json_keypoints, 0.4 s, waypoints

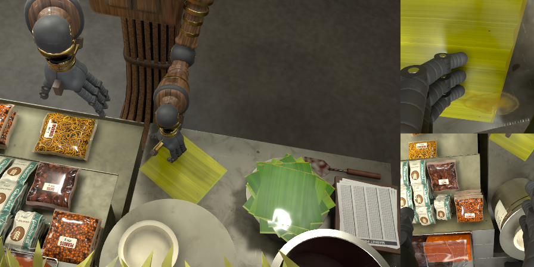R 673 -12 1484, 0 0 -100, 0 100 0, 126, tips 0 -75 145, 23 74 147, 0 74 147, -23 74 147. L 518 205 967, 5 8 -100, -53 -84 -9, 90, tips 0 99 131, 23 -9 146, 0 -9 146, -23 -9 146. Camera 1224 319 2410, -49 -1 -87, -15 99 7
{"right": {"points": [672.7, -12.0, 1604.1, 672.7, -85.1, 1484.1, 672.7, 61.0, 1484.1], "thumb": [0.0, -75.3, 145.1], "index": [23.0, 73.6, 146.7], "middle": [0.0, 73.6, 146.7], "ring": [-23.0, 73.6, 146.7]}, "left": {"points": [512.0, 196.5, 1086.3, 488.9, 159.3, 961.8, 547.4, 251.7, 971.8], "thumb": [0.0, 98.5, 130.6], "index": [23.0, -9.1, 146.2], "middle": [0.0, -9.0, 146.1], "ring": [-23.0, -8.9, 146.0]}}

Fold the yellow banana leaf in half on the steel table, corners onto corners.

{"right": {"points": [674.1, -11.5, 1603.8, 674.0, -84.6, 1483.8, 674.0, 61.5, 1483.8]}, "left": {"points": [464.3, 215.6, 1082.6, 428.9, 193.0, 957.3, 522.0, 251.3, 969.2], "thumb": [0.0, 98.6, 130.4], "index": [23.0, -9.8, 146.3], "middle": [0.0, -9.8, 146.3], "ring": [-23.0, -9.8, 146.3]}}
